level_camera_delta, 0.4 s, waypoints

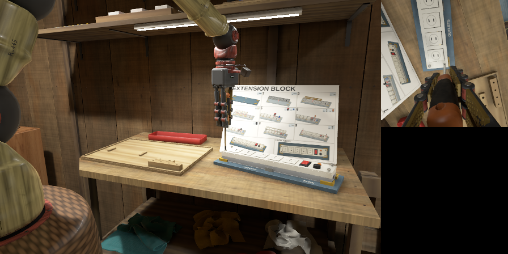R 117 172 881, 0 100 1, -67 1 -74, 27. Base. Camera 1130, 0 21 98, 100 2 0

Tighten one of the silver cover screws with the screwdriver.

R502503500501600500473 B500500500
